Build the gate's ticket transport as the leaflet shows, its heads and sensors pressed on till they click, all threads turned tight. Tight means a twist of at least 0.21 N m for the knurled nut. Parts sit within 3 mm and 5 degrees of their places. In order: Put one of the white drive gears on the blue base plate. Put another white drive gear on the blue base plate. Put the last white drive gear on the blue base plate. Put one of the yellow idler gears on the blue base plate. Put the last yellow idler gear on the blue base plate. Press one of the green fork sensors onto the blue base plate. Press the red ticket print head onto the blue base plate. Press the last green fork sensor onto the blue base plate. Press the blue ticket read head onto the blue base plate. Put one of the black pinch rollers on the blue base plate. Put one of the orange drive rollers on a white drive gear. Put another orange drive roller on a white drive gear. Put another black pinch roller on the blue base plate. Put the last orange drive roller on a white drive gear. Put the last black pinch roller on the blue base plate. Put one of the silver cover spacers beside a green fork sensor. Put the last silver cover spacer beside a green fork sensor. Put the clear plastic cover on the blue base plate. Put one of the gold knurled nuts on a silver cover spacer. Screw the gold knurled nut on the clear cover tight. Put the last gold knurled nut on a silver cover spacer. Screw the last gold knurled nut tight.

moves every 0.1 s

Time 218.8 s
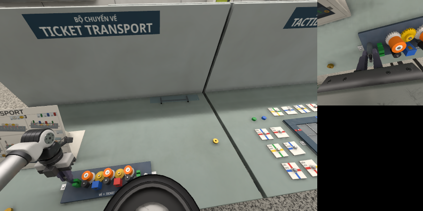C546 R408651287503596472599500513016e419571215

hold
hold
hold
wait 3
R500493500
R501485500
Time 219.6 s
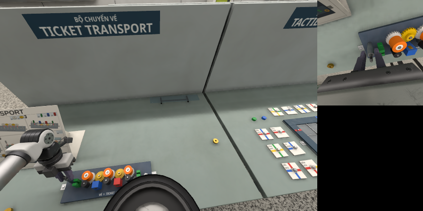C546 R408650287503596472599500513026e419571215

R503471503500498500500
R507462507500497500500
R516463516501495500500
R526473525502492499540e496493514
R536485536502489499540
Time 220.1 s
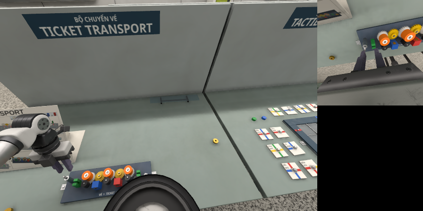C546 R414634293505597475598500520026e419563217

R544495543502486499540
R548500547503484499540
R549501548504483499538
R548500549504483499500
R548500549504482499500
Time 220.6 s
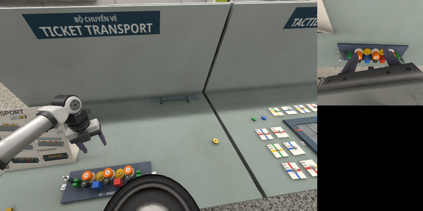C546 R438633316513598482589497546073e414564237

R548501549504482500500
R548501549504482500500e499505547
R548500550504482500500
R547500550504482500500
R547500549504482501500
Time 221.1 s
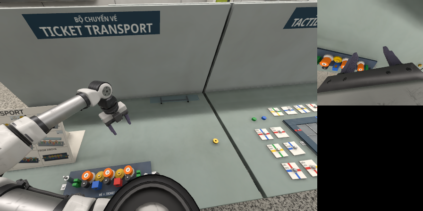C546 R463633341517598493570493571073e415565263

R547500549505482501500
R547500549505482502500
R546500549504483502500
R546500550504483502500e526499554
R546500550504482502500
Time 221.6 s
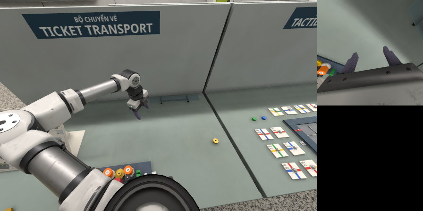C546 R487633366514599504546490588073e425563290

R546500549504482502500
R546499550503482502500
R545499550503482503500
R545500550503482503500
R545500549504483503500
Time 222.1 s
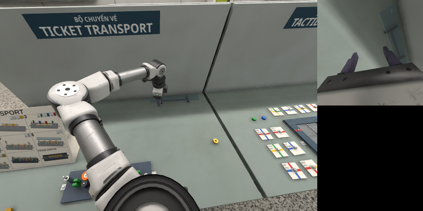C546 R511633391507599512517487598073e446562316

R545499549503484503500
R543499547503486503500
R539501543502488502500
R532505536502491502500
R523510527501493501500
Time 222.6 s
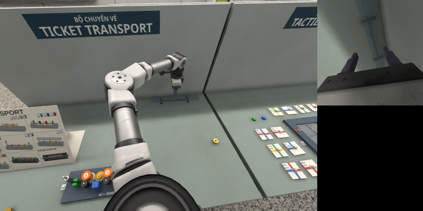C546 R533634413500599516495484599073e475565333

R512512516501496501500
R503511507
R499506502
hold
hold
hold
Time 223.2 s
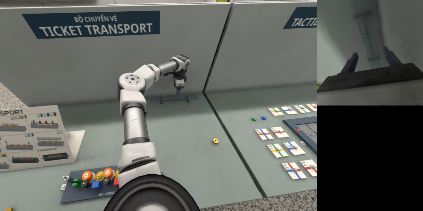C546 R536638417499599517491483598073e481568335

hold
hold
R499505501
R499512502
R499523504
R499531505
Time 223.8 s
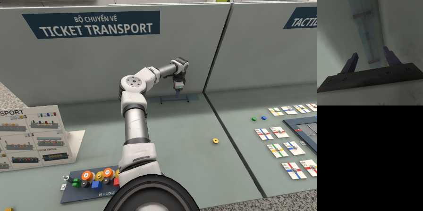C546 R536644418498599517491483598073e482571335

R499535506
R499534506
R499530506
R500525505
R500518503
